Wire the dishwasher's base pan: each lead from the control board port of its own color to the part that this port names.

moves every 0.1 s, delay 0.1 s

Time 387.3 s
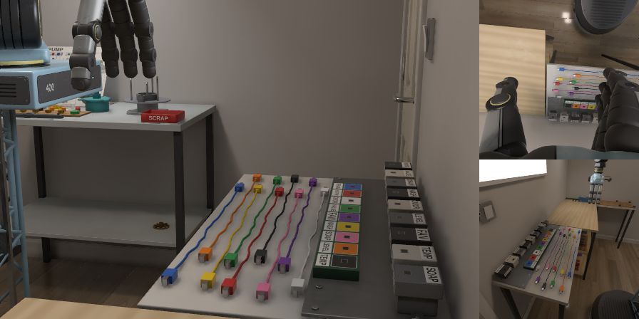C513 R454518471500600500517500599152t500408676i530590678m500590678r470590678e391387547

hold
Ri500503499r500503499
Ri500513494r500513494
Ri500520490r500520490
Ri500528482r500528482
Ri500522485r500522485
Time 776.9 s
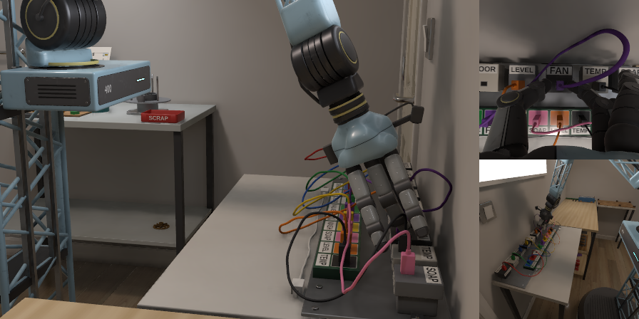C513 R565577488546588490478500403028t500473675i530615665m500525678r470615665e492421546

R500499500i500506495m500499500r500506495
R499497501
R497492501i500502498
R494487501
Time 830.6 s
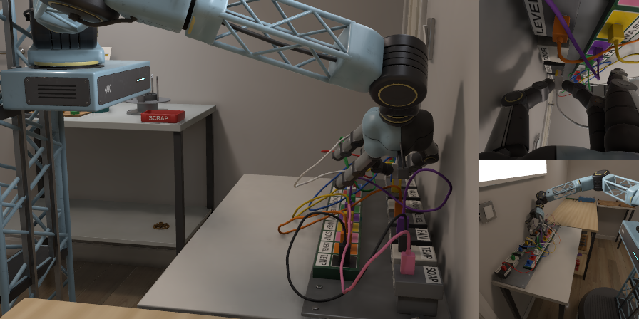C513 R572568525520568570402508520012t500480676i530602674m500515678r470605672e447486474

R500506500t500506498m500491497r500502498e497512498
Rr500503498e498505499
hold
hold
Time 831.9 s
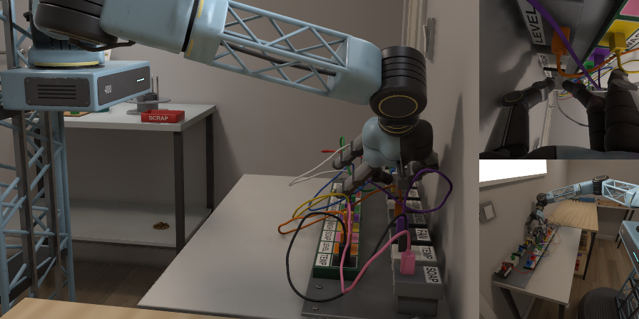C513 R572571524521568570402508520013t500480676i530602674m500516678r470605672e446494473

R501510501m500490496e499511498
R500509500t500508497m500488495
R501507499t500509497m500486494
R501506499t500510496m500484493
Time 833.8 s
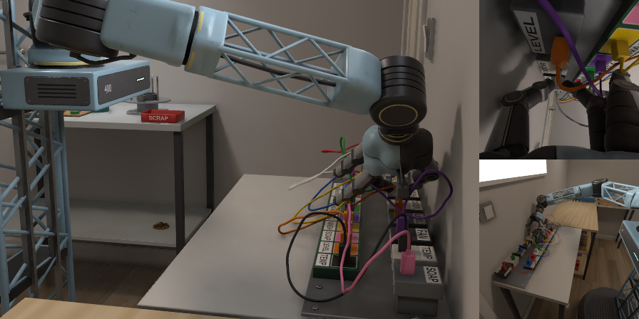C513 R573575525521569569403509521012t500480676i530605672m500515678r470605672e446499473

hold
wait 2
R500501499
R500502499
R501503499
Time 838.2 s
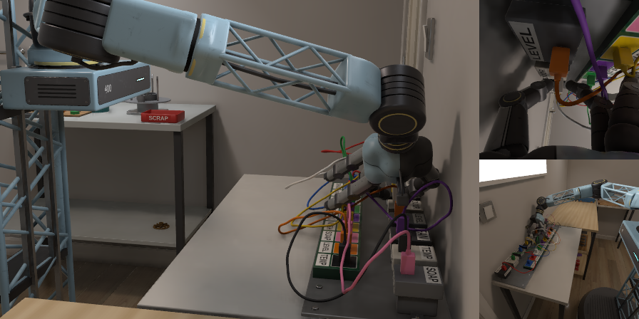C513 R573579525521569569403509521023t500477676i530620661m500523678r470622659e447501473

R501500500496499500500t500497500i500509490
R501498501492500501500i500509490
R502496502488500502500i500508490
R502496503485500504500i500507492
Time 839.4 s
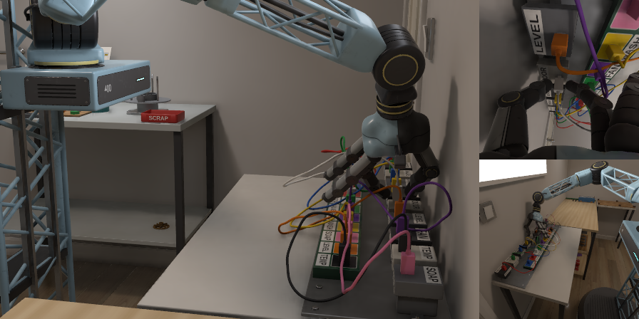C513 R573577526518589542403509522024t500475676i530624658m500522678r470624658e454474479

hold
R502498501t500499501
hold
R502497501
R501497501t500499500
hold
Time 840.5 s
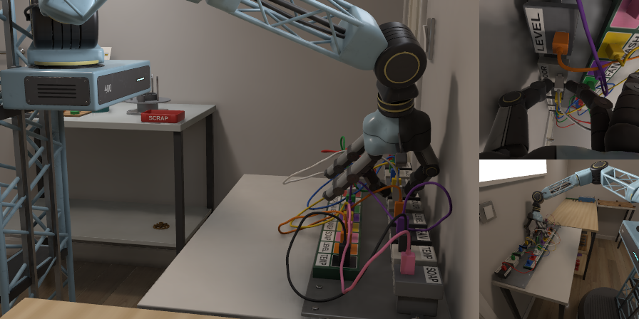C513 R574576526517589542403509522023t500476676i530623659m500522678r470624658e455474479

Rt500506500m500495500
Rt500506500i500502498m500495500
Rt500506500m500499500
Rt500512495i500501499m500481492r500499501
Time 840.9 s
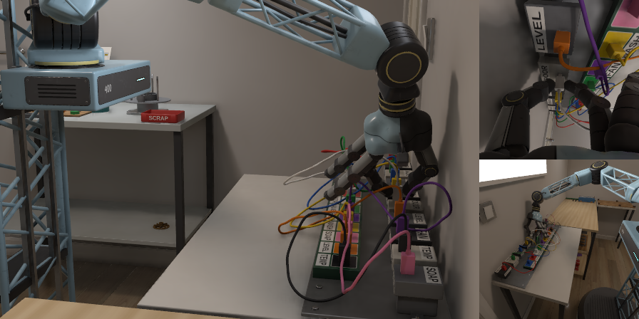C513 R574576526517589542403508521015t500481676i530622659m500519679r470624658e455474479

Rt500524488i500498502m500463481r500495504
Rt500533481i500494505m500451469r500491507
Rt500531482i500492506m500452470r500492507
R499500500t500531483i500491506r500492506
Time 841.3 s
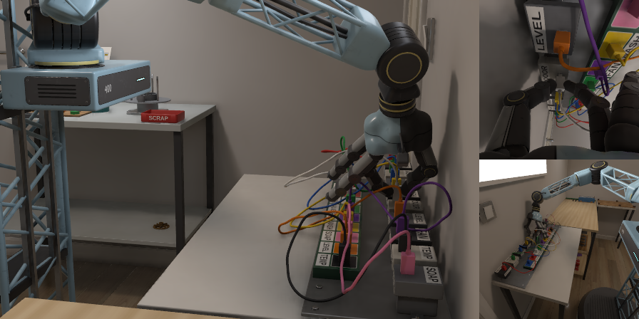C513 R574576526517589542403508521011t500484675i530618663m500518678r470618663e455474479

R499501500i500494504r500492506
R498504500i500498501r500492505
R498507501i500502499r500492505
R499510501i500503498r500493504
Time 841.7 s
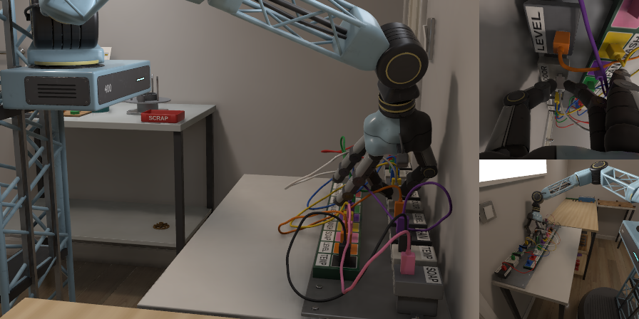C513 R574577526517589542403509521011t500484675i530604672m500518678r470609669e455474479

R499512501r500492504
R499515502
R499518502t500530484m500452471r500494503
R499519502r500494503
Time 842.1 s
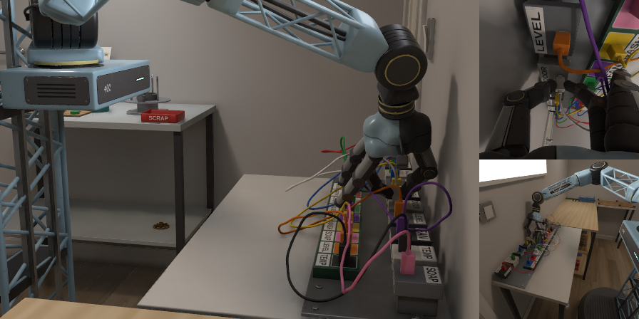C513 R574577526517589542403509521010t500484675i530605672m500518677r470600674e455475479

R499519503
hold
R498515504
hold
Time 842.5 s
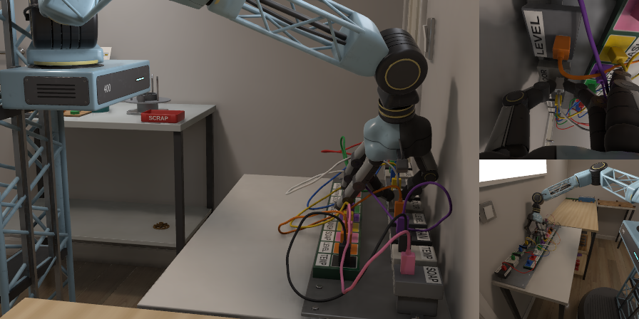C513 R574579526517589542403509521011t500483675i530605672m500517676r470596676e456476479

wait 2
R499512504
R499509503
R499505502
R499501501
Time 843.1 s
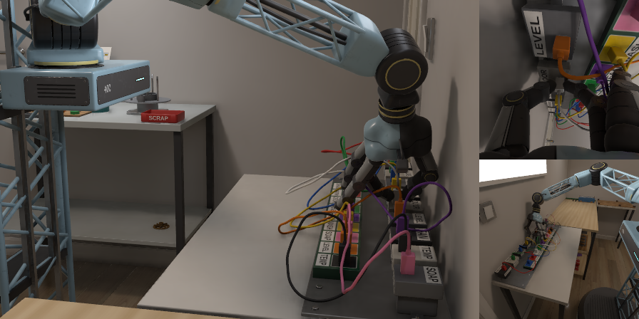C513 R574579526517589542403509521011t500483675i530605672m500517676r470595676e456476479

R500500501
R500500501
hold
hold
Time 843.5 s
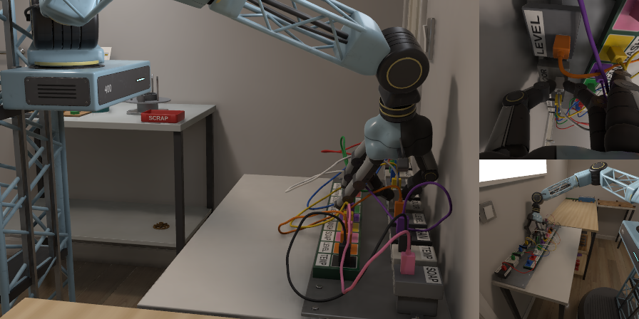C513 R574578526516589542403508521011t500483675i530605672m500517677r470595676e456476479

R500500500
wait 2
Rt500528486i500505496m500458476r500502499
Rt500514493i500510493m500476489r500514493
R500499500t500497499i500517488m500499499r500517491
Rt500491501i500515489m500508501r500520488
Rt500491501m500509501r500513491
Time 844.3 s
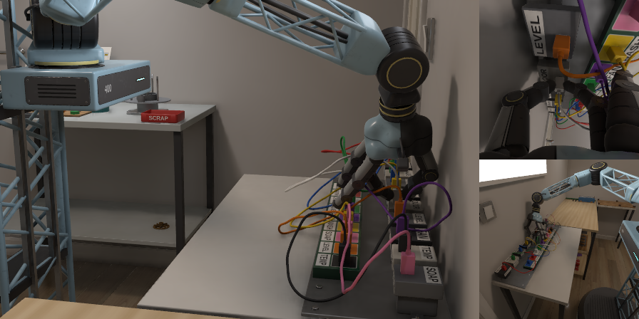C513 R574578526516589542403508521013t500481675i530610669m500517677r470606671e456475479

Rt500491501i500505496m500509501r500509492
Rt500491501i500505495m500504501r500508493
Ri500505496m500500501r500505496
R502498498t500493500m500499500r500508492
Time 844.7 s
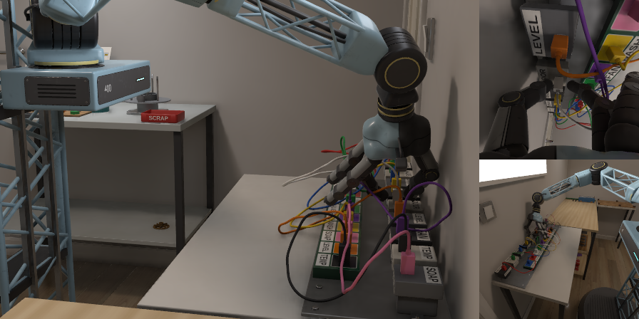C513 R573578526517589542403508521026t500476676i530620661m500526678r470618663e455475479

R502496498t500493500i500505496r500505496
R501492496r500503497
R501486494i500502498
R500479491
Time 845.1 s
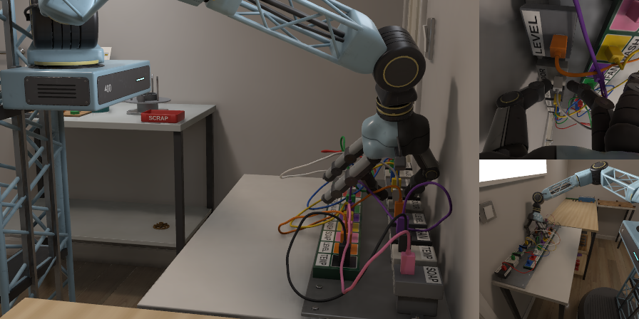C513 R573577525517589542403509521029t500473676i530624658m500525678r470624657e454474479

R499473490
R499466490
R498461491
R493459494t500497500
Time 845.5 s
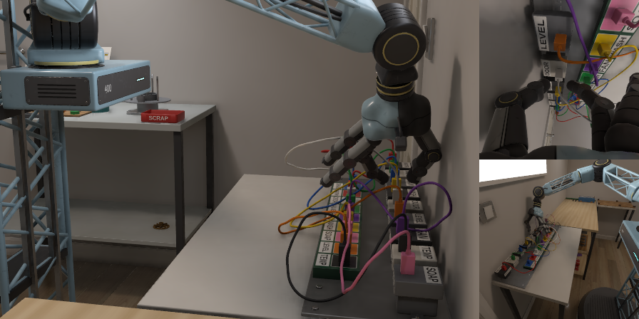C513 R572567522517589542403509521031t500471676i530624657m500525678r470624657e451469479

R486460499t500499500
R475466504t500502500
R464473507t500504500
R455480509t500504500
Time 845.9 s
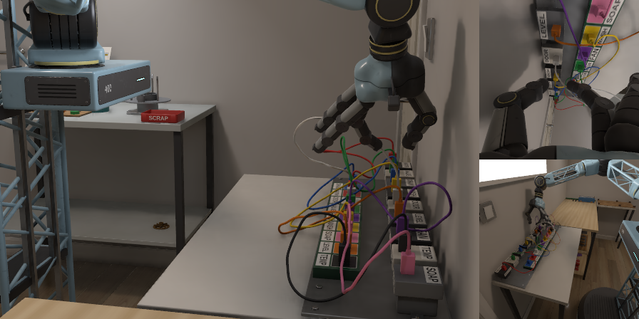C513 R568553521517589542403509521033t500469676i530624657m500525678r470625657e443459479

R451485510t500503500
R452488511
R457490510
R466492508
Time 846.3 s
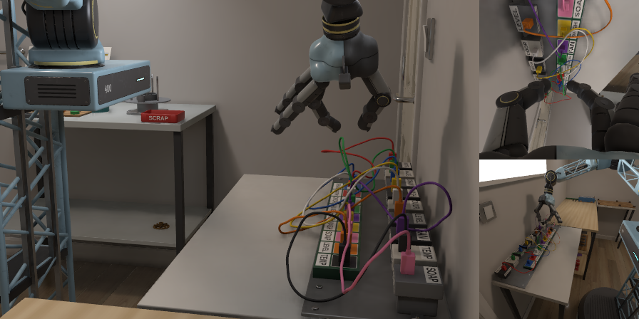C513 R547545525517589541403509521029t500473676i530624657m500525678r470625657e426450478

R477495505
R488498503
hold
R499500501
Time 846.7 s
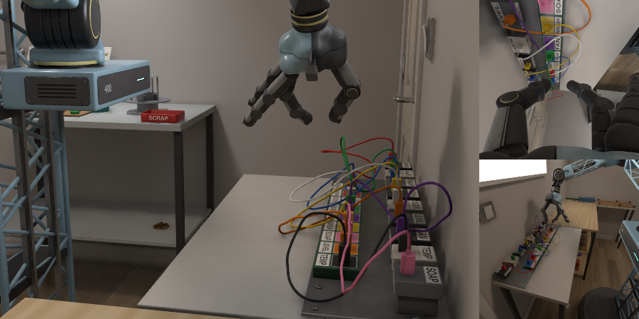C513 R537542527517589542403509521029t500473676i530624657m500525678r470625657e416446479

hold
hold
hold
hold
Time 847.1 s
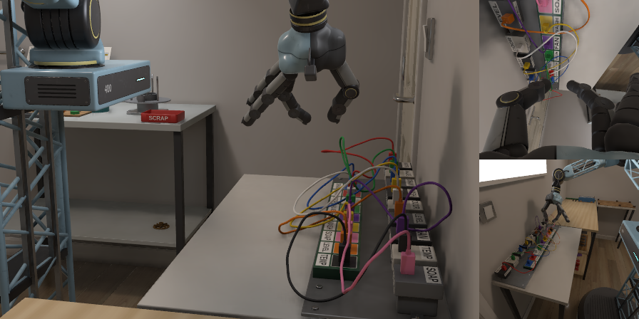C513 R536542528517589542403508521029t500473676i530624657m500525678r470625657e416446479

hold
hold
hold
hold
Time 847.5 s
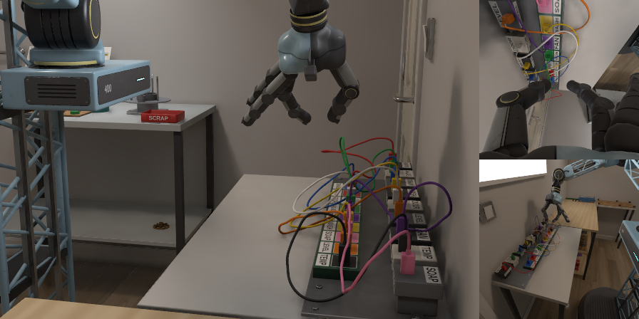C513 R536542528517589542403508521029t500473676i530624657m500525678r470625657e416446479

hold
hold
hold
hold
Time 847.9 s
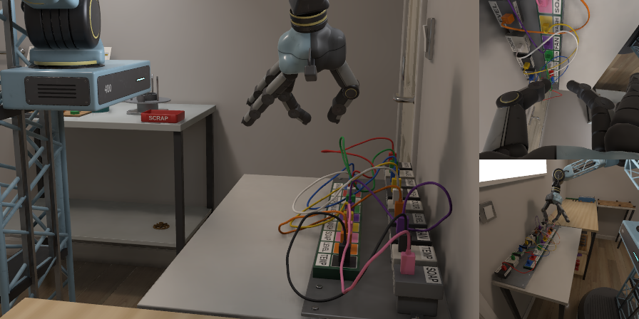C513 R536542528517589542403508521029t500473676i530624657m500525678r470625657e416446479

hold
hold
hold
hold
